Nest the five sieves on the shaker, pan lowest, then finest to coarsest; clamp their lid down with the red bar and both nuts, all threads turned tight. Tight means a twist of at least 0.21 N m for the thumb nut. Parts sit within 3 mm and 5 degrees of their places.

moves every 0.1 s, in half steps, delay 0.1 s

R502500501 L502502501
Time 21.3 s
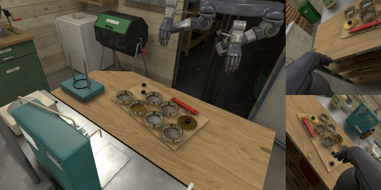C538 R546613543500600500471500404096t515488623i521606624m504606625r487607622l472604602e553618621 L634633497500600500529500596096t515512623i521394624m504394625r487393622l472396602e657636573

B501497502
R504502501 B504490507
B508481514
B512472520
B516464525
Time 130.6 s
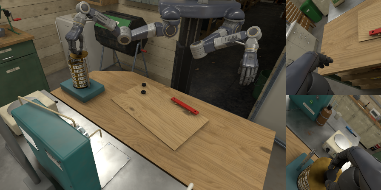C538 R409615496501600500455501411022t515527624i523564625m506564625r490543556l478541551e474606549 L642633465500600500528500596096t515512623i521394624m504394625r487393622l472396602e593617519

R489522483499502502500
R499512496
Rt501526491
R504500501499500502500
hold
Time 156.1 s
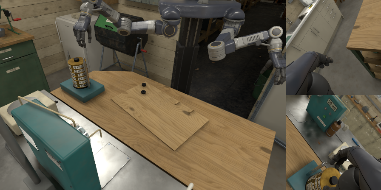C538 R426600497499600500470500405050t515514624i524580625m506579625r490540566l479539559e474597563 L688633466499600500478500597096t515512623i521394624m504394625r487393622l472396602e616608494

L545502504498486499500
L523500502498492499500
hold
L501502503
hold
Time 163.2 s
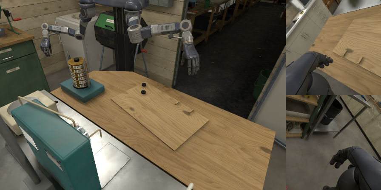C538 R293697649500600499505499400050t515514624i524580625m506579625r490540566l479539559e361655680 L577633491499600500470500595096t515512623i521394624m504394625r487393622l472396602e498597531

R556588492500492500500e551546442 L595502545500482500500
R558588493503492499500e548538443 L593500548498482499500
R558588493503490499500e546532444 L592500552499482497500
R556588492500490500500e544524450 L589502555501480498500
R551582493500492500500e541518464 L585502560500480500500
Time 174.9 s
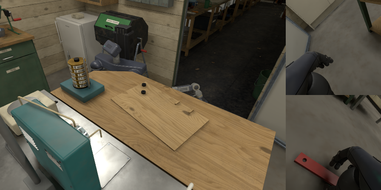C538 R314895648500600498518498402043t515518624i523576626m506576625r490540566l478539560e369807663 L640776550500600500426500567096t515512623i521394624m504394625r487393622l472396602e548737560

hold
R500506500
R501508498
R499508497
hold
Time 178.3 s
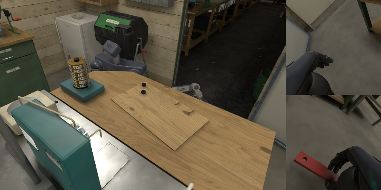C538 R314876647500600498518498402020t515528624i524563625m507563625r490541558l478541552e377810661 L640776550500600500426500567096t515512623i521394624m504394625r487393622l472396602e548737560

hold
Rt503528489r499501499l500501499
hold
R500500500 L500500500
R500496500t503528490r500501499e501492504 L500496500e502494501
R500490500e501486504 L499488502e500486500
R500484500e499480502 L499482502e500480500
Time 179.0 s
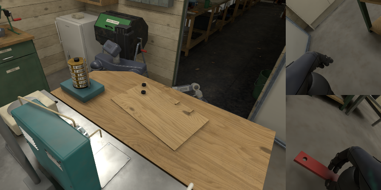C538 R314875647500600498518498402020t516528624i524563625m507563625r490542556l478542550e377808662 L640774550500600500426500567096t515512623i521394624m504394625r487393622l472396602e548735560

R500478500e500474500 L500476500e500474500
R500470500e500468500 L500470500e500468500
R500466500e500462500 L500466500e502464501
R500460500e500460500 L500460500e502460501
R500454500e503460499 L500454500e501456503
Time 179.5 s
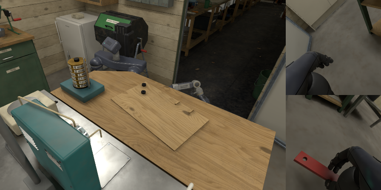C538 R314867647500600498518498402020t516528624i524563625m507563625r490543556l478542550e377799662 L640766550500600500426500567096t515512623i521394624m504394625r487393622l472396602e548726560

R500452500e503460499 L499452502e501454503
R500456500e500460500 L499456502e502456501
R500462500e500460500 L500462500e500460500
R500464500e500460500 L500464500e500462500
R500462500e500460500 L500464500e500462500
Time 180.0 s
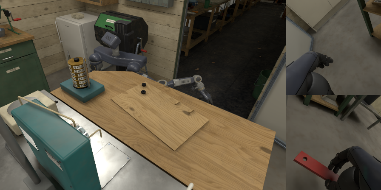C538 R314854647500600498518498402020t516528624i524563625m507563625r490543556l478542550e377788661 L640753550500600500426500567096t515512623i521394624m504394625r487393622l472396602e548714560

R500462500e500460500 L500462500e500460500
R500460500e500460500 L500460500e502460501
R500462500e500460500 L499462502e500460500
R499462502e500460500 L499462502e500460500
R499464502e500460500 L500464500e500460500
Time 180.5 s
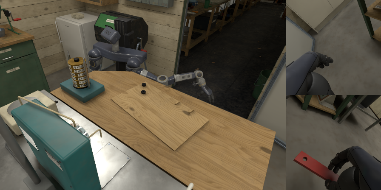C538 R314842647500600498518498402020t516528624i524563625m507563625r490543556l478542550e377777661 L640741550500600500426500567096t515512623i521394624m504394625r487393622l472396602e548703561

R500464500e500460500 L500464500e500460500
R500460500e500460500 L500460500e502460501
R500460500e500460500 L500460500e502460501
R500464500e500460500 L499462502e500460500
R500464500e500460500 L499464502e500462500
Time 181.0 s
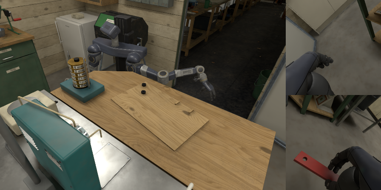C538 R314832647500600498518498402020t516528624i524563625m507563625r490543556l478542550e377766661 L640731550500600500426500567096t515512623i521394624m504394625r487393622l472396602e548691561

R500464500e500460500 L500464500e500462500
R500460500e500460500 L500460500e502458501
R500460500e500460500 L499460502e500458500
R500462500e500460500 L499462502e500460500
R500464500e500460500 L500464500e500462500
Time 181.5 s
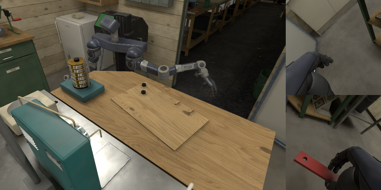C538 R314820647500600498518498402020t516528624i524563625m507563625r490543556l478542550e377754661 L640720550500600500426500567096t515512623i521394624m504394625r487393622l472396602e548680561

R500460500e500460500 L500460500e502460501
R499460502e500460500 L500462500e500460500
R499464502e500460500 L500464500e500460500
R500464500e500460500 L500462500e500460500
R500460500e500460500 L499460502e500460500
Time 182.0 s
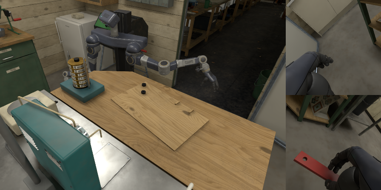C538 R314808647500600498518498402020t516528624i524563625m507563625r490543556l478542550e377743661 L640708550500600500426500567096t515512623i521394624m504394625r487393622l472396602e548669561

R500462500e500460500 L499462502e500460500
R500464500e500460500 L500464500e500460500
R500462500e500460500 L500462500e500460500
R500460500e500460500 L499460502e502460501
R500462500e500460500 L499462502e500460500
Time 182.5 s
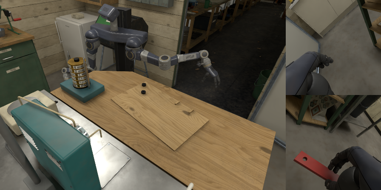C538 R314797647500600498518498402020t516528624i524563625m507563625r490543556l478542550e377732661 L640696550500600500426500567096t515512623i521394624m504394625r487393622l472396602e548658561

R500462500e500460500 L500462500e500460500
R499462502e500460500 L500462500e500460500
R499462502e500460500 L500462500e500460500
R500462500e500460500 L499460502e500460500
R500462500e500460500 L499462502e500460500
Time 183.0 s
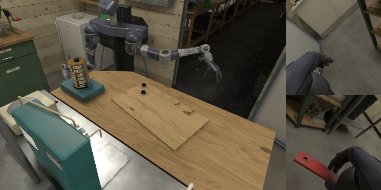C538 R314787647500600498518498402020t516528624i524563625m507563625r490543556l478542550e377721661 L640686550500600500426500567096t515512623i521394624m504394625r487393622l472396602e548647560

R500464500e500460500 L500464500e500462500
R500468500e499460502 L500468500e500464500
R500474500e497460501 L499474502e500466500
R499480502e498470499 L499482502e500474500
R499488502e500484500 L500488500
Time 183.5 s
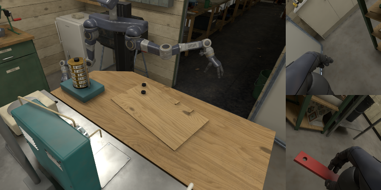C538 R314777647500600498518498402020t516528624i524563625m507563625r490543556l478542550e377710661 L640677550500600500426500567096t515512623i521394624m504394625r487393622l472396602e548637560

R500494500e500494500 L500492500
hold
hold
hold
R500498500 L499498502
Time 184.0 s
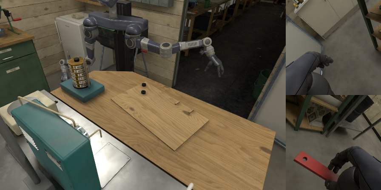C538 R314777647500600498518498402020t516528624i524563625m507563625r490543556l478542550e377710661 L640676550500600500426500567096t515512623i521394624m504394625r487393622l472396602e548636560

R500490500e500490500 L499490502e500490500
R499478502e500476500 L500478500e500478500
R499468502e499464502 L500468500e500466500
R500460500e500460500 L499460502e500458500
R500450500e503460499 L499450502e501454503
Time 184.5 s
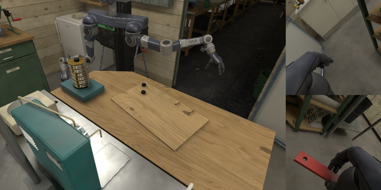C538 R314768647500600498518498402020t516528624i524563625m507563625r490543556l478542550e377703662 L640667550500600500426500567096t515512623i521394624m504394625r487393622l472396602e548629560

R500450500e503460499 L500450500e501456503
R499458502e500460500 L500458500e500458500
R500462500t504528490i498485495e500460500 L499462502e500460500
R500462500e500460500 L499462502e500460500
R500464500e500460500 L499464502e500460500
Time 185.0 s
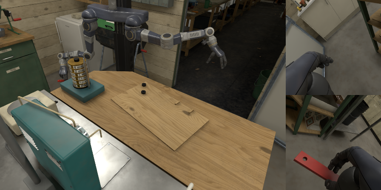C538 R314756647500600498518498402020t517528624i524563625m507563625r490543556l478542550e377691661 L640656550500600500426500567096t515512623i521394624m504394625r487393622l472396602e548617561

R499462502e500460500 L500464500e500460500
R499460502e500460500 L500462500e500460500
R500462500e500460500 L500462500e500460500
R500464500e500460500 L499462502e500460500
R500462500e500460500 L499462502e500460500
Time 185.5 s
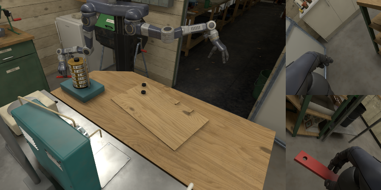C538 R314744647500600498518498402020t517528624i524563625m507563625r490543556l478542550e377680661 L640644550500600500426500567096t515512623i521394624m504394625r487393622l472396602e548606560

R500462500e500460500 L500462500e500460500
R500460500e500460500 L500460500e502460501
R499462502e500460500 L499462502e500460500
R499468502e497460501 L499468502e500464500
R500480500e497462501 L500478500e500470500
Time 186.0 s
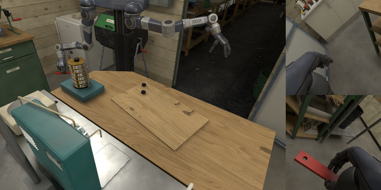C538 R314735647500600498518498402020t517528624i524563625m507563625r490543556l478542550e377669661 L640634550500600500426500567096t515512623i521394624m504394625r487393622l472396602e548595560

R500492500
hold
hold
hold
L499498502
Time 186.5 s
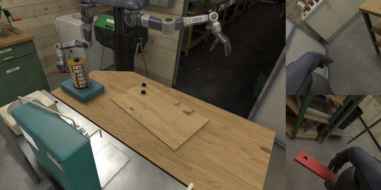C538 R314734647500600498518498402020t517528624i524563625m507563625r490543556l478542550e377667662 L640633550500600500426500567096t515512623i521394624m504394625r487393622l472396602e548594560

hold
R497498501
R489490500500502500500t502528490m499486494
R475480499500506500500
R461468497500508500500
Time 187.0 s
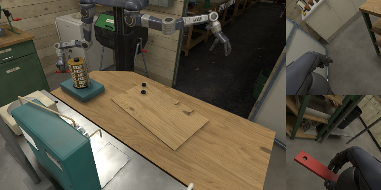C538 R310730647500600498515498401020t517528624i524563625m507563625r490543556l478542550e375666662 L640633550500600500426500567096t515512623i521394624m504394625r487393622l472396602e548594560

R449456494500512500500
R438442490500514500500e464486519
R431428484500518500500e458482521
R427418478500520500500e456480516
R428410470500522500500e453478513
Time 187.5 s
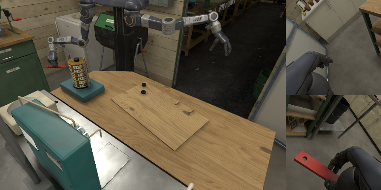C538 R294714643500600498501498400020t517528624i524563625m507563625r490543556l478542550e365662666 L640633550500600500426500567096t515512623i521394624m504394625r487393622l472396602e548594560

R430404464500526500500e454476511
R433398455500526500500e455474507
R440394449500528500500e453472507
R448390443500530500500e454470505
R457388438500530500500e454466503
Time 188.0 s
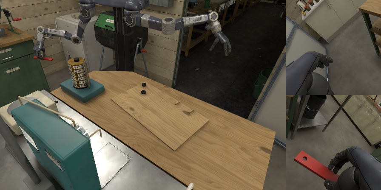C538 R275681628500600499473499404020t517528624i524563625m507563625r490543556l478542550e351654668 L640633550500600500426500567096t515512623i521394624m504394625r487393622l472396602e548594560

R465390432500530500500e453462500
R472392430500532500500e452460498
R481392429498532499500e451456495
R488394428498532499500e451450495
R495398430500532500500e450442491
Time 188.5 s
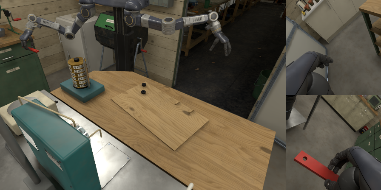C538 R269654610500600500448499414020t517528624i524563625m507563625r490543556l478542550e337642667 L640633550500600500426500567096t515512623i521394624m504394625r487393622l472396602e548594560

R502402430500530500500e452438487
R509404429498530499500e451432482
R514408431498530499500e452426479
R519412435500528500500e458424474
R522418440500526500500e464422470
